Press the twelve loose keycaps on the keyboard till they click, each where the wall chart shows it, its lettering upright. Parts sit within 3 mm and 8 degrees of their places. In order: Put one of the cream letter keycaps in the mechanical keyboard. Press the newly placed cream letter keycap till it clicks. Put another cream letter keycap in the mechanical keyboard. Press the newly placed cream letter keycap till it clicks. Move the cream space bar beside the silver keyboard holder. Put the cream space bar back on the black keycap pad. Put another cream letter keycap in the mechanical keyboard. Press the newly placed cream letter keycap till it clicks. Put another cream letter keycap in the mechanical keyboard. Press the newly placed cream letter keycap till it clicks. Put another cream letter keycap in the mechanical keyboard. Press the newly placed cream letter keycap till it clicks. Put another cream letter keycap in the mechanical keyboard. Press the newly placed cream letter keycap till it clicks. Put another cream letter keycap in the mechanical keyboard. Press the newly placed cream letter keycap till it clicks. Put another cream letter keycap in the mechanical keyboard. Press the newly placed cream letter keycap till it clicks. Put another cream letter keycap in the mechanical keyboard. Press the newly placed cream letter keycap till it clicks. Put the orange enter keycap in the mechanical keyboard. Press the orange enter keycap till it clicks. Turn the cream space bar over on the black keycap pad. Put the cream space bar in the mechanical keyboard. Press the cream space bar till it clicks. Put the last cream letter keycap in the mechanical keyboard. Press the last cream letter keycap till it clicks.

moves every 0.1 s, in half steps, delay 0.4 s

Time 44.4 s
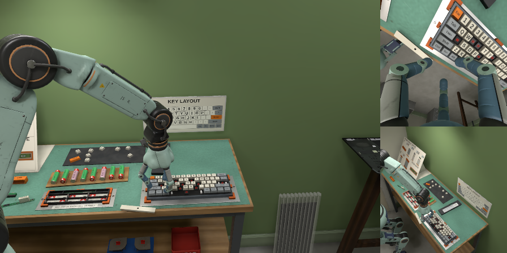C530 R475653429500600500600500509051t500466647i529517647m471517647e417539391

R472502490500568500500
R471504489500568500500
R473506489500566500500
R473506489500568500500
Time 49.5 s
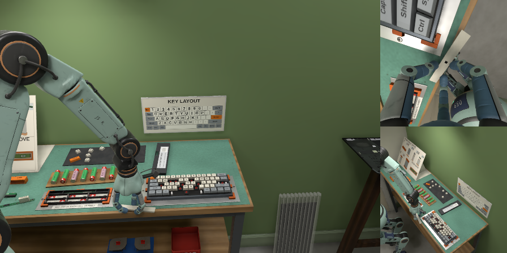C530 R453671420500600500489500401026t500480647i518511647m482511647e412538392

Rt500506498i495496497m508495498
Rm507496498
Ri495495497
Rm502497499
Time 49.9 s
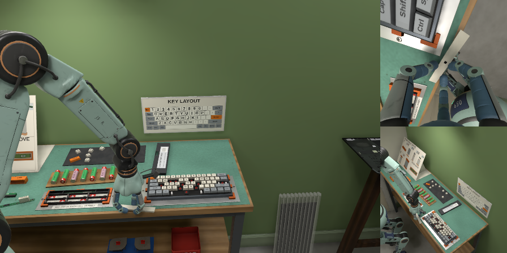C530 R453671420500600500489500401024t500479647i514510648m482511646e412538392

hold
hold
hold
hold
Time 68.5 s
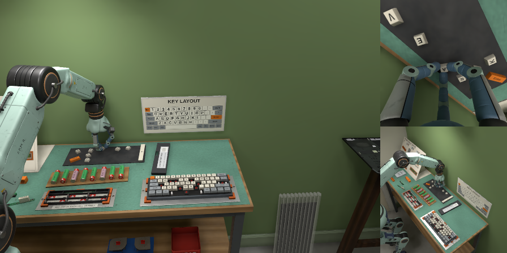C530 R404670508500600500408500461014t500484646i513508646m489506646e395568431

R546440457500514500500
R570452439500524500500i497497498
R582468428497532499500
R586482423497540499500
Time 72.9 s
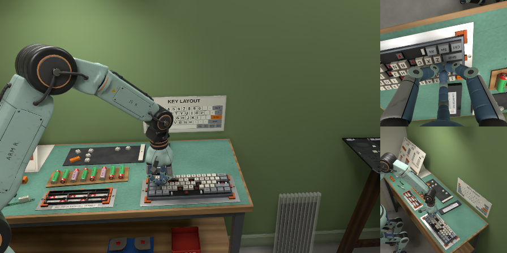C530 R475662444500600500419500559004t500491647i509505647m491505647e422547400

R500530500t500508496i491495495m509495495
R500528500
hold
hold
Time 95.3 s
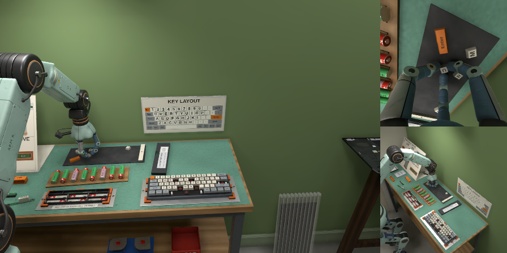C530 R392670495500600500506500600016t500485647i513508647m485508647e390558424

Rm503498499
R500498500
R500482500
R506462498
R527442489500496500500
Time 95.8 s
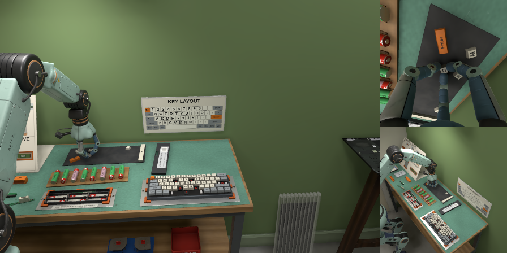C530 R392670495500600500506500600014t500486646i512507646m486508646e390558424

R553432479500492500500
R583444466500488500500
R604464457500482500500
R615480452500474500500
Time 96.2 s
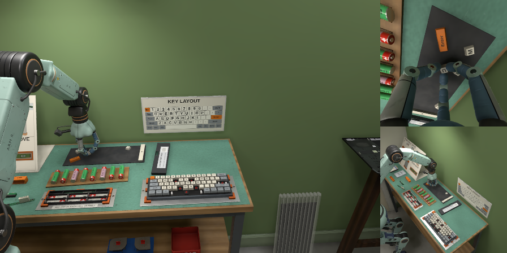C530 R393666495500600500506500600014t500486646i512507646m486508646e390556422

R617490452499468498500
R617498452499468498500
R617500452499466498500i497498499m504497498
R615500452500466500500
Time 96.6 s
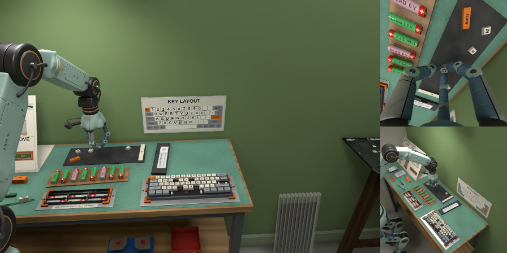C530 R410654488500600501496499600014t500486646i512507646m486508646e396548413

R616500451500466500500
R616502453499466498500
R616500453499466498500
R617500452499466498500
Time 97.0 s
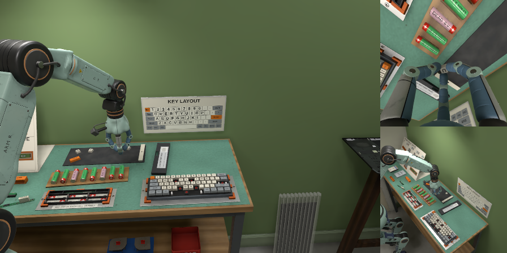C530 R436653477500600501472499596014t500486646i512507646m486508646e405546409

R619502451499468498500
R615506452500472500500
R614508454502476499500
R608518456501482497500
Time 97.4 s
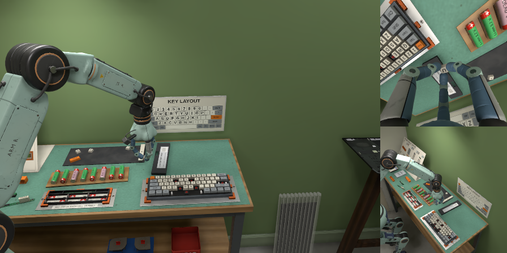C530 R461653467499600500448499586014t500486646i512507646m486508646e415548406

R591528463499488498500
R560536474
R530538487
R509526496
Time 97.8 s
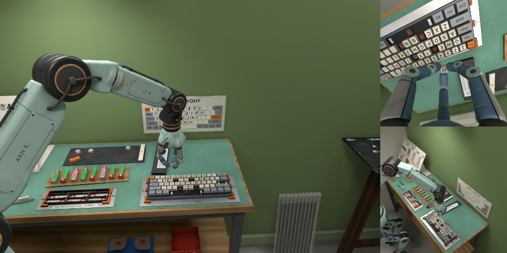C530 R488654456499600500431499572014t500486646i512507646m486508646e429554405

R503512501
hold
R498502501
hold
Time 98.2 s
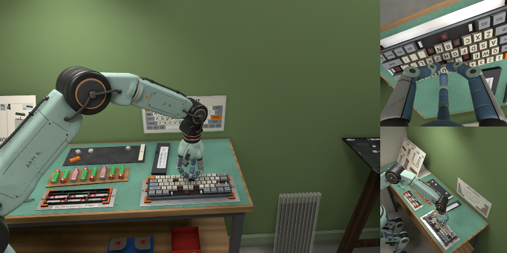C530 R502661450499600500427500569014t500486646i512507646m486508646e438561405

hold
Rt500502499i498498499m502497499
Rt500501500i499499500m501499500
Rt500499500i501501500m499501500
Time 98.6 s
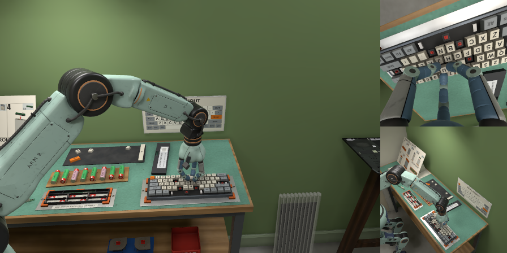C530 R502663450500600500427500569014t500486646i512507646m486508646e438562405

Rt500497500i503502500m497502500
hold
Rm499501500
Rt500499500i502501500
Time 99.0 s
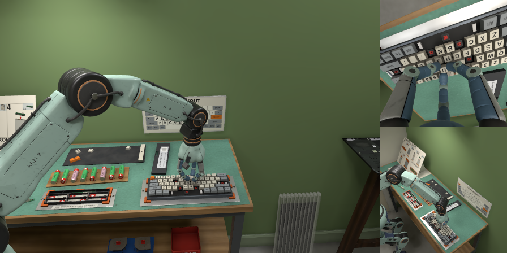C530 R502663450500600500427500569015t500485647i513507647m486508647e438562405

Rt500499500
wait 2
R500496500t500505500i496497500m504497500
R500492500
Rt500505500i496497500m504497500
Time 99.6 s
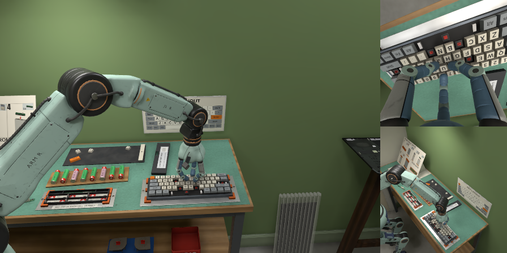C530 R502663450500600500427500569022t500482647i516510647m484510647e438562405

R501498502t500505500i495498500m505497500
Rt500505500i495498500m505498500
R499502503t500505500i495498500m505498500
Rt500505500i495497500m505497500
R501504502t500505500i495497500m505497500
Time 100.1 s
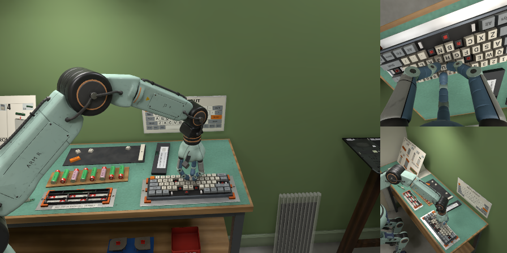C530 R502662450500600500427500569013t500486647i513507647m487507647e438561405

R500510500t500502499i497498498m503498498
R500516500t500505497i494496496m506496496
R499524498t500506497i494496496m506496496
R499528498t500508497i491495496m509495496
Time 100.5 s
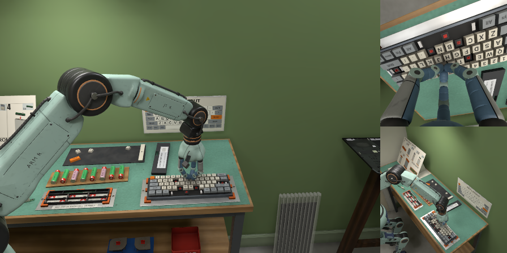C530 R502662450500600500427500569002t500492647i508505647m492505647e438562405

R500526500
hold
hold
R500508500
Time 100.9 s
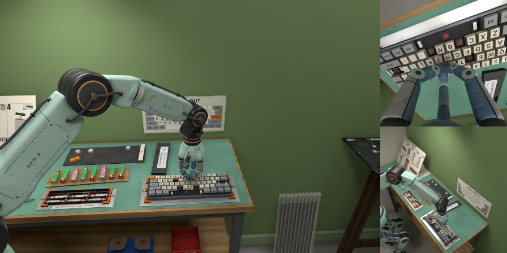C530 R502663450500600500427500569000t500493647i507504646m493504646e439562405

R494486502499498503500t500500498i497498497m502498497
R468462514500496500500t500489499i508504499m492504499
R436446531502492499500t500485499i515508499m485508499
R408458545500482500500t500483501i515509501m485509501
R390478555498472501500
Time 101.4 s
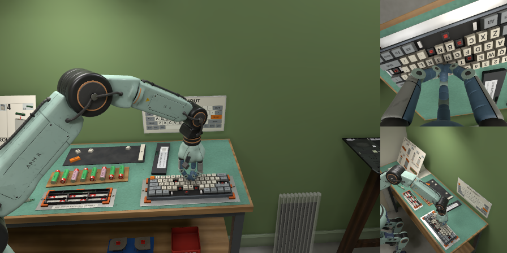C530 R502663450500600500427500569000t500494647i506504647m494504647e438562405

R385492558498460501500t500495500
R385496558500452500500i502501500
R382498558501448502500
R382500558501448502500
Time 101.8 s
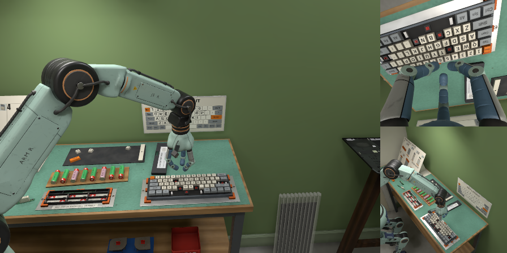C530 R489654456500600500422500563025t500479646i517510646m482510646e429555405

R385500558501448502500
R385500558499448503500
R383500559498446501500
R382502558500446500500
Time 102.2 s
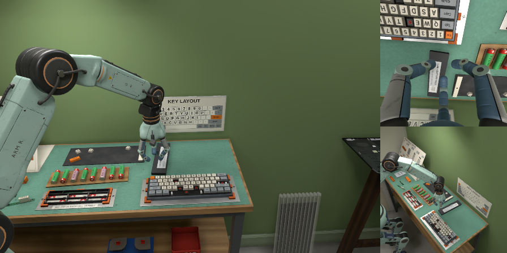C530 R463653469501600500405501533036t500474646i522513647m478513647e417550408

R384502557501448502500
R385502558501448502500
R388508559501454502500
R389518558501462502500
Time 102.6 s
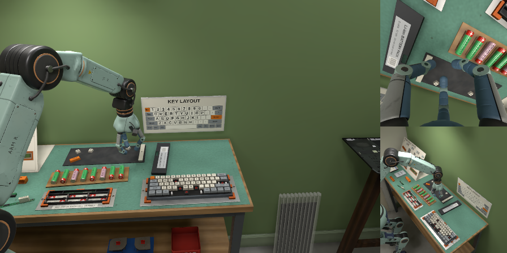C530 R438653482501600499400501493036t500474646i522513647m477513647e406550412

R401536550501472502500
R417550541501480502500
R449554525501490502500
R478548510
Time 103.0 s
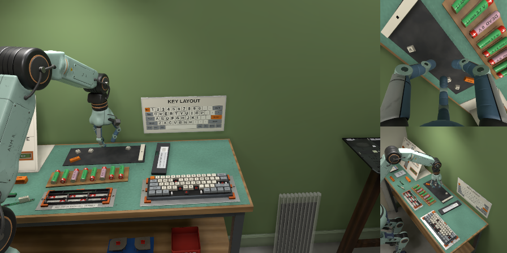C530 R412654495501600500411501455036t500474646i522513647m477513647e397553418

R494528502
R500508500
hold
hold
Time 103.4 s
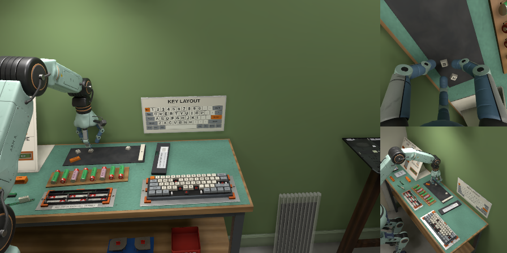C530 R394663504500600500419500441036t500474646i522513647m477513647e390561427

R502508499t500504500i495497500m505497500
R502514499500498500500
R503514501t500504500m505497500
R501512502t500504501i495497500m505497500
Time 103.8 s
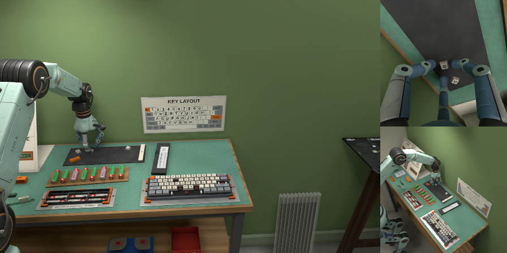C530 R393667504500600500419500441036t500474646i522513647m477513647e390563428

R500508500t500504501i495497500m505497500
Rt500505500i495497500m505497500
Rt500506499i495497499m506497499
Rt500506499i495497499m506497499
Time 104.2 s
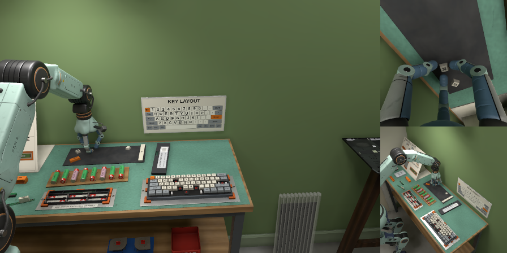C530 R393669504500600500419500441027t500478646i518511647m482511647e390564429

Rt500501500i499499500m502499499
Rt500503498i495497497m506497497
hold
Rm505497497
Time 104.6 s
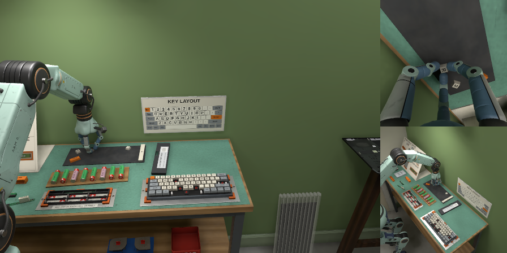C530 R393670504500600500419500441016t500483647i513508647m486508647e390564429

R500498500
R500482500i497498499m504497498
R505460497500502500500
R526442485500512500500
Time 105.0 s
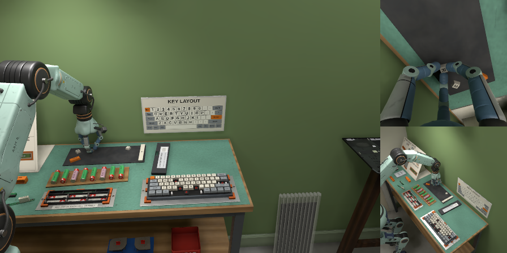C530 R393670504500600500419500441014t500484646i512507646m487508647e390564429

R550432471500526500500
R573444458500544500500
R581466452499560498500
R578480455497568499500
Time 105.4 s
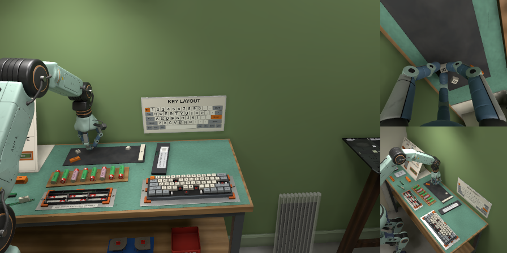C530 R394664503500600500418500442014t500484646i512507647m487507647e390562427

R569490459498570501500
R562498463500568500500
R563498465499568498500
R565500464499570498500
